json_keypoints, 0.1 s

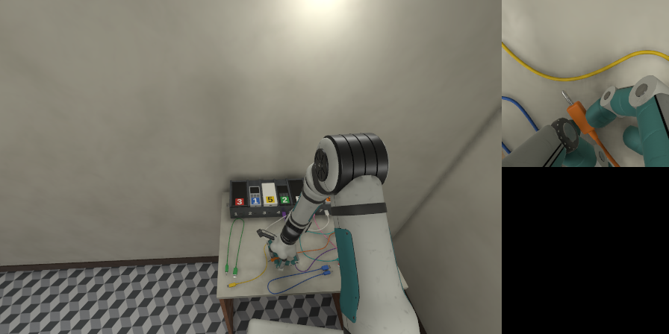R 445 147 27, -10 23 -97, 42 -87 -25, 58, tips 0 27 99, 13 -3 132, 24 34 134, -24 34 135, -12 -3 132. Base. Camera 25 197 922, 72 8 -69, 11 -99 0
{"arm": {"points": [457.5, 119.9, 142.7, 428.6, 181.4, 36.4, 461.3, 113.4, 16.8], "thumb": [0.0, 27.5, 98.8], "index": [12.7, -2.6, 132.1], "middle": [24.2, 33.6, 134.2], "ring": [-24.4, 34.2, 134.6], "little": [-12.4, -2.8, 132.0]}, "base": [0.0, 0.0, 0.000]}

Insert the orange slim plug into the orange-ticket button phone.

{"arm": {"points": [457.5, 119.9, 142.8, 429.5, 179.3, 35.8, 460.2, 115.5, 17.4], "thumb": [0.0, 27.8, 99.3], "index": [6.2, -2.0, 127.6], "middle": [21.7, 29.6, 136.2], "ring": [-22.0, 30.2, 136.1], "little": [-5.8, -2.1, 127.5]}, "base": [0.2, 0.0, 0.001]}
